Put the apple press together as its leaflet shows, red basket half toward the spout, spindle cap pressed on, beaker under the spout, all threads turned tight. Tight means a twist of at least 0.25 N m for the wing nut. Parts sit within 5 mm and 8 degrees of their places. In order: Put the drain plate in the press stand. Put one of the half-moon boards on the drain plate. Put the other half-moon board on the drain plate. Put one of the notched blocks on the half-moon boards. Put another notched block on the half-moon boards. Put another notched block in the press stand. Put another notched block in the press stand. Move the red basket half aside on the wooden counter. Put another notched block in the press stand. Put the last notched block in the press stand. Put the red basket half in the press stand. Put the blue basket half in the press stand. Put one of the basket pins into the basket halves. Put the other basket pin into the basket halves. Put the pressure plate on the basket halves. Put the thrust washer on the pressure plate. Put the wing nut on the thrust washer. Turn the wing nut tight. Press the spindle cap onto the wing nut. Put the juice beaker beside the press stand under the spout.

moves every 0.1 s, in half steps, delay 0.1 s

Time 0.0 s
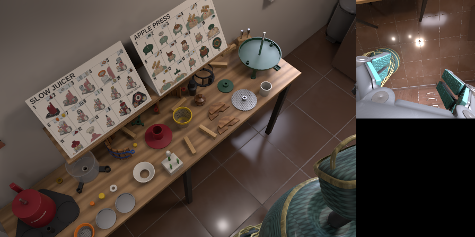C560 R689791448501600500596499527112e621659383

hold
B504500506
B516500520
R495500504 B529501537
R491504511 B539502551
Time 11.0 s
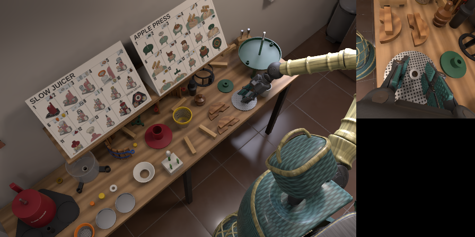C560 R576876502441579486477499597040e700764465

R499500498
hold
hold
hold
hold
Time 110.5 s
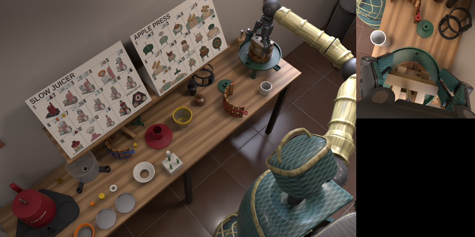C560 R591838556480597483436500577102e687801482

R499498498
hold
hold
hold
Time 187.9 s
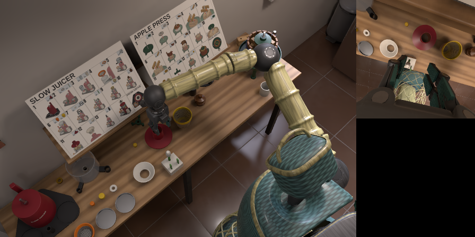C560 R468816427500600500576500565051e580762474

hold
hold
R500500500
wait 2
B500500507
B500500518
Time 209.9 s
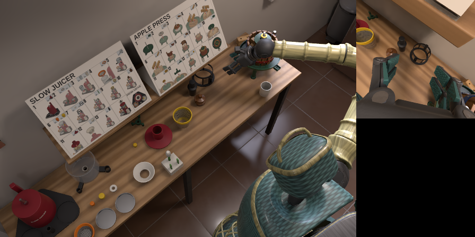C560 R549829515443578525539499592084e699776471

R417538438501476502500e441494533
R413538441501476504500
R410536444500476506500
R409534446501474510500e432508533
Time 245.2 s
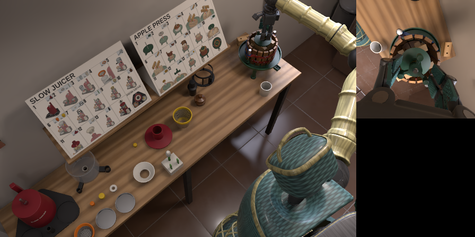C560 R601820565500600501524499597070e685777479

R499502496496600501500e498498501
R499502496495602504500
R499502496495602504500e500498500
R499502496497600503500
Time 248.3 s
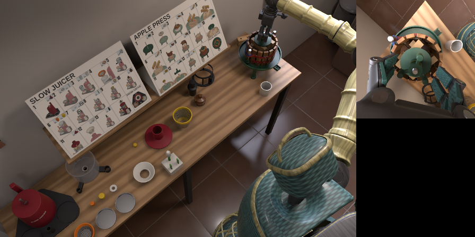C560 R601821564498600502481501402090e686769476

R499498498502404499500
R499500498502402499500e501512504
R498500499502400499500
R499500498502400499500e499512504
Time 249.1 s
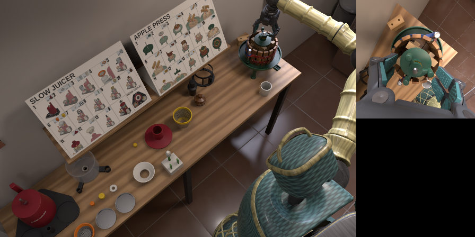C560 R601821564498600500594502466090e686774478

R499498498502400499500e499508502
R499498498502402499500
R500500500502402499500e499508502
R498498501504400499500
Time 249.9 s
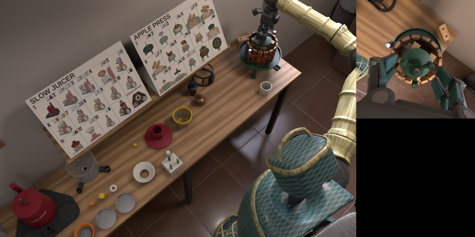C560 R601821564500600500538500592090e685776479

R498496499502400499500
R498500499502400499500
R499498498502402499500e502508501
R499498498502420499500
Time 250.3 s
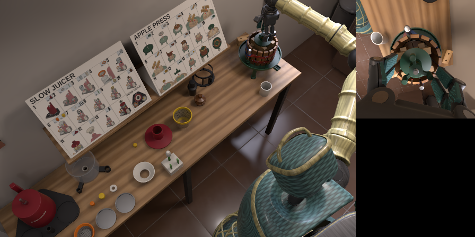C560 R601821564501600500464500593090e685778479

R499500498502460499500
R498498499500490500500
R498498499
hold
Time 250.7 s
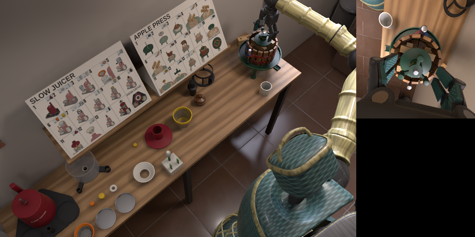C560 R600821564500600501440500580090e686778479

R500500500500500500464
hold
R499498498
hold
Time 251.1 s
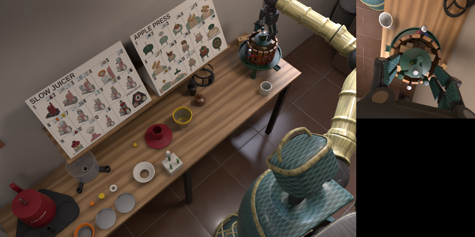C560 R601821565500600501440500580070e686778479

hold
hold
R499498496500540500500
R499500496500580500500e500498500
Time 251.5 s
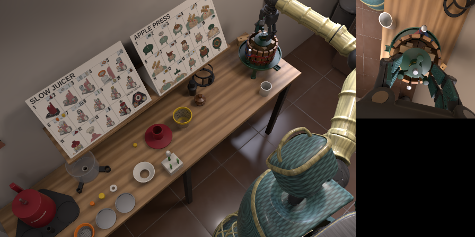C560 R601821565500600501458499591070e686778479

R499500496498592501500
R499500496498594501500e498498501
R499500496498594501500
R499500496496594501500
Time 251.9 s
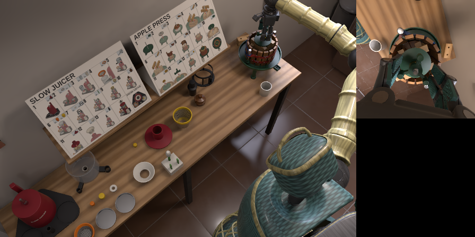C560 R601821565500600501518499598070e686777479

R499500496496594501500e499496498
R499500496496594501500
R499500496495594504500e500498500
R499500496495594504500
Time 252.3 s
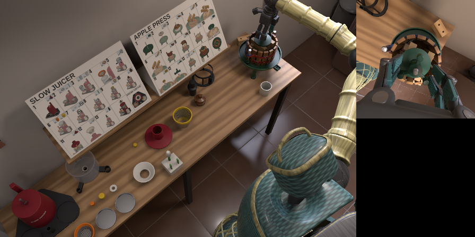C560 R601821565500600501578499562070e686776478

R499500496495592504500e501496498
R499500496497592503500
R498500494497582505500e506502498
R498500494497572505500
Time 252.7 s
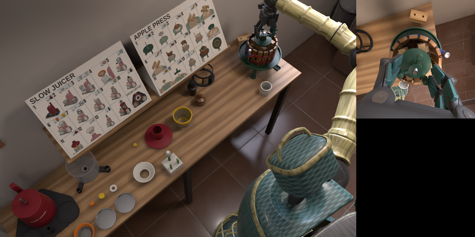C560 R601821565500600501600500500070e685774478

R498500494497566505500
R498498494499566504500
R498498494499566504500e509500495
R498498494499566504500
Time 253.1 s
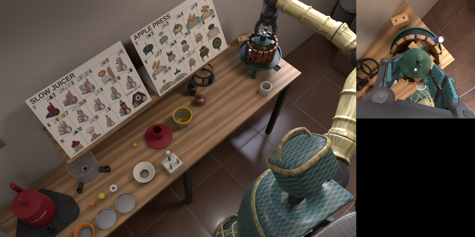C560 R601821565500600501588500452070e685773477

R496498495499566504500
R496498495501564504500e508502498
R497498497501548504500
R499498496501534504500
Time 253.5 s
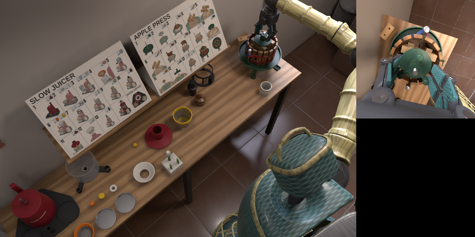C560 R601822565499600501559501419070e686772477

R499498496501528502500
R497498497501528502500
R497498497501528502500
R497498497501526502500
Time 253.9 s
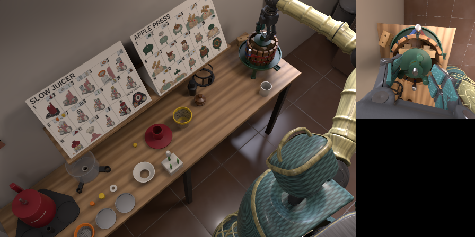C560 R601822565499600501539501408070e686771477

R497498497501526502500
R497498497501526502500e506506498
R497498497501522502500
R497498497500516500500
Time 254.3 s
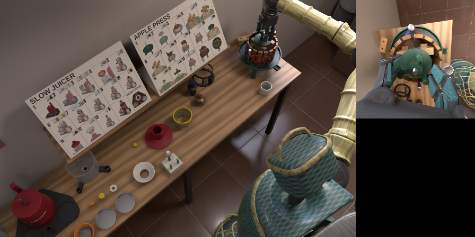C560 R601822565498600501525501403070e686772477

R497498497500512500500
R497498497500510500500
R499498498501512502500
R499498498501512502500
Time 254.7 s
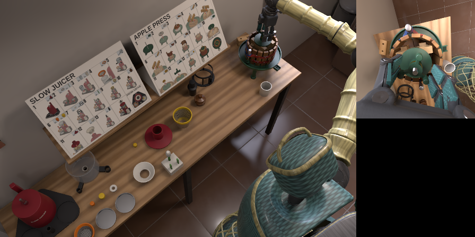C560 R601822564498600501519501402070e686771477

R499498498502512499500
R499498498502512499500
R499498498500500500500
hold
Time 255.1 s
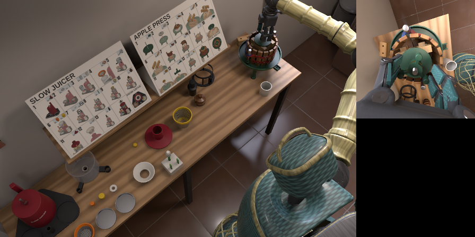C560 R601822564498600501514501401070e686771477

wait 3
R499498498500500500500
R499498498500502500500
hold
R499498498500504500500
R499498498500506500500
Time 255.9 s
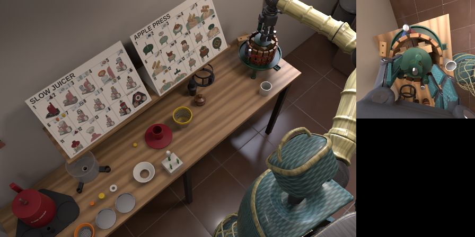C560 R601822564498600501515501401070e686771477

R499498498500508500500
hold
hold
hold
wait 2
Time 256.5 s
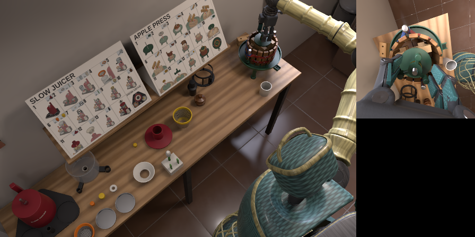C560 R601822564498600501512501401070e686771477

hold
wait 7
R498498499502500499516
hold
hold
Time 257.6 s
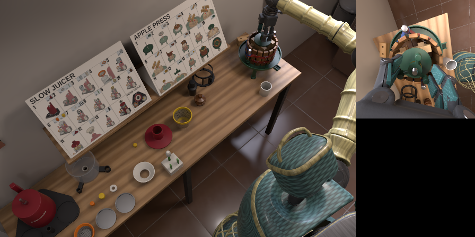C560 R601822564498600501512501401083e686771477

hold
R500488500
R500466500
R495452491499498498500
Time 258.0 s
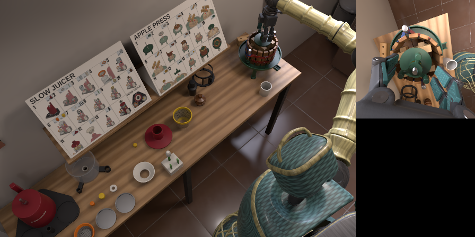C560 R601820565498600501512502401086e685769476

R487450477499494496500e493484498
R471460456500486494460e497486497
R456480429503476489460e498482494
R445492413505470486460e496478493
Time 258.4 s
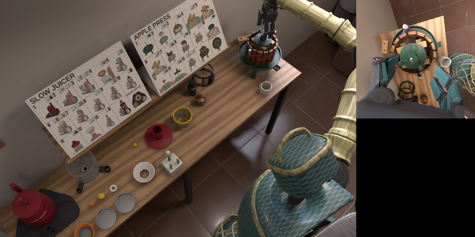C560 R597811558502600502519501402070e685765475

R442494408505468486500e491480496
R440498411503464487500e485482500
R437504414503460487500e480482501
R434510417505458488500e474484505
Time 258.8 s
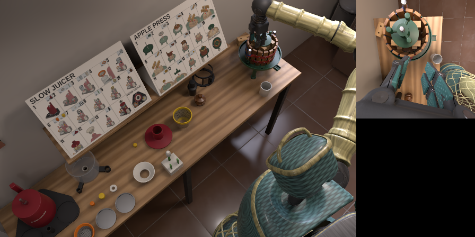C560 R582811536512599508548501412040e682761475

R428514420506456490500e471484506
R427518424504452493500e467484507
R424524427505448495500e465490510
R425526429507448494500e462496513
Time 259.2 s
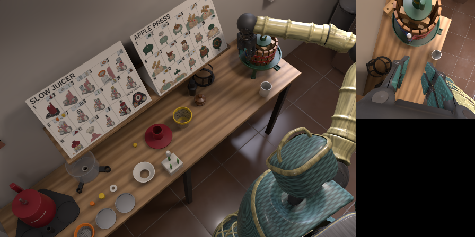C560 R569814521514598516573501431040e675758476

R425526429507448496500
R422526428508448498500
R422526428508448498500e455492510
R423526430508448498500e454498513
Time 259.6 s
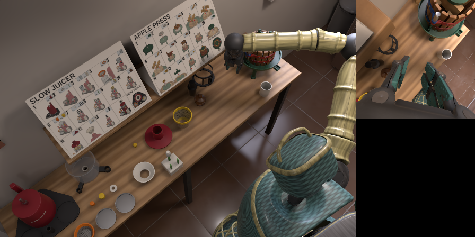C560 R552820506509596527594501465040e665756478

R423526432508448498500e456498512
R423526430508448500500e451498511
R423526430509448502500e451500509
R421526430507452502500e449500510
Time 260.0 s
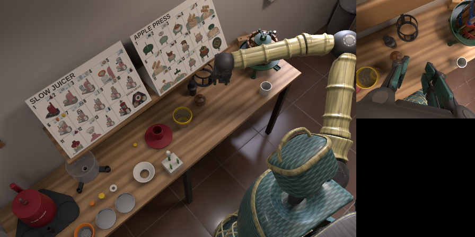C560 R535826490498594535600500505040e654755481

R419526433507456502500e441502510
R417526438505460503500e434502510
R413526441505466505500e427504507
R412526443504472505500e419504506
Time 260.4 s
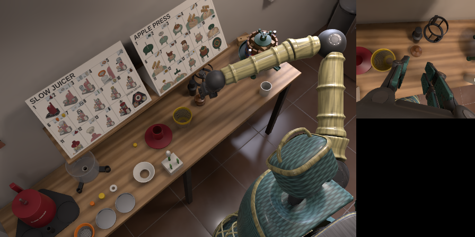C560 R517832476486592537593500536040e638755483

R410526446503478503500e412506503
R408524451502484501500e404506499
R406526453501488502500e401510496
R405526456501490502500e402510492
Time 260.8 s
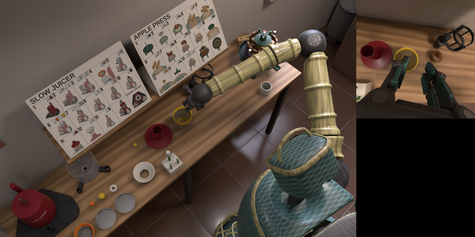C560 R497838464479591536586500550040e617756483

R405526458501490502500e401514488
R405524456501492504500e404512483
R405524456501492504500e403518481
R407526455501492502500e405522478
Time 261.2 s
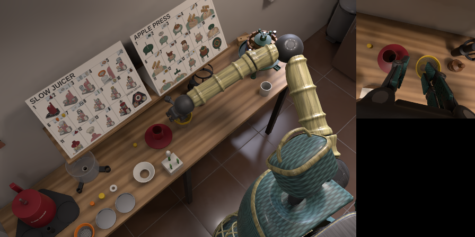C560 R477844454476590535582500557040e595759479

R405528458501492502500e406522474
R406532459501492502500e409526471
R406534461503492503500e410530469
R408540465503494503500e412538468
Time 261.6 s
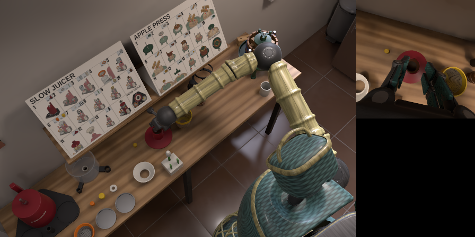C560 R454852443473590534578500563040e575765473

R409546469501496502500e416540465
R413550472e422540463
R421550478e430540465
R438546484501500502500e445538472
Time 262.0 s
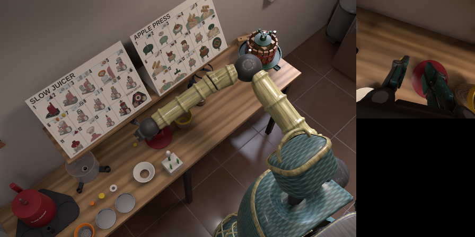C560 R437861437472590533577500564040e557774465

R454534492e461532480
R472520497
hold
hold
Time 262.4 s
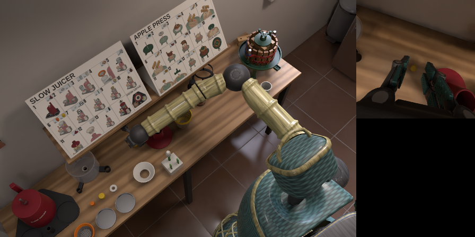C560 R428867435472590534577500564040e551778461

hold
hold
hold
hold
R502500501
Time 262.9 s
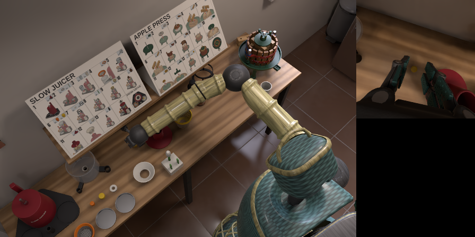C560 R428867435471590534577500564040e551778462

R503502503
hold
hold
R493516506500500500493
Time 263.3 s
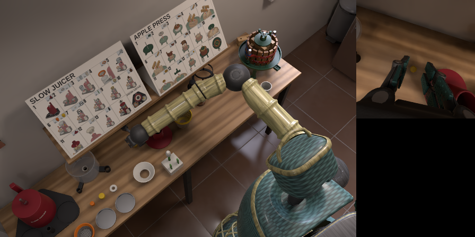C560 R429868436471590534577500564040e551778462

R489536511
R487546514501500498500e484532496
R489544511e487532497
R493538506e491524498
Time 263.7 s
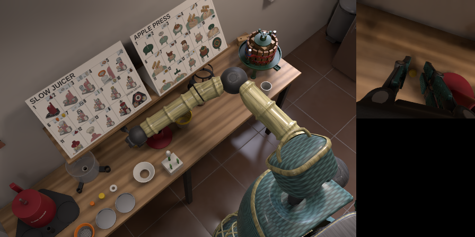C560 R426876439472590534577499564033e548784461

R499528502e494520500
R500514500e498510501
Re500502500
hold
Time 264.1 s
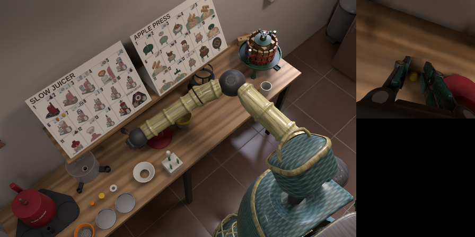C560 R426880439472590534577499564033e548787461

R500500500
R500500500500500500474
R500500500
hold
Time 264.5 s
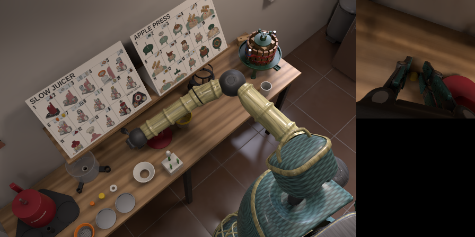C560 R426880439472590534577499564019e548787461

hold
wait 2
R505478496
R514454492
R539438483e531454514
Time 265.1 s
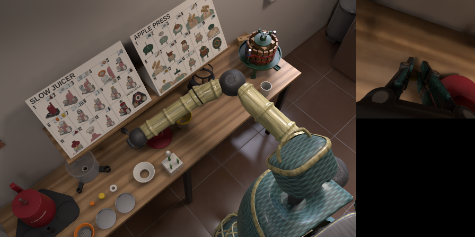C560 R427876438472590534577499564018e549783461

R562436475e546450523
R577436479e557442526
R583440486e561446527
R586444503e573450532
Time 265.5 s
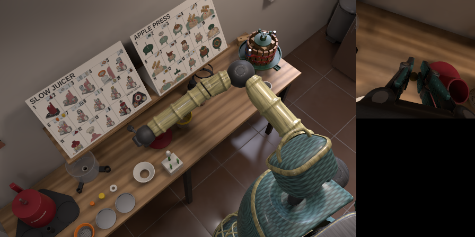C560 R443862434471589534577500564018e561771467

R587450524e582458535
R587460545e590468540
R584466558499500498500e594476539
R582470565e597480536
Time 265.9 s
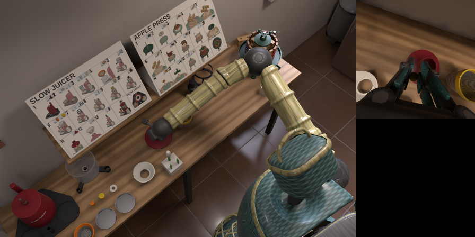C560 R459853441472589534576500564018e581763475

R580472565e598484533
R580472565e599486529
R580470565e600486524
R582470565e603490521
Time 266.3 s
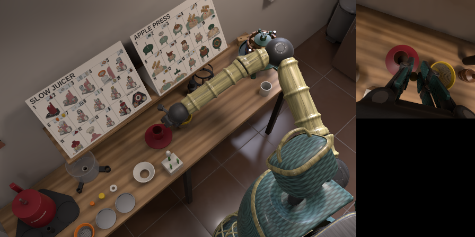C560 R477847454472590534576500565018e603760482

R582470565e604492517
R580472565e603494513
R580472563e604496509
R580470563e603500505
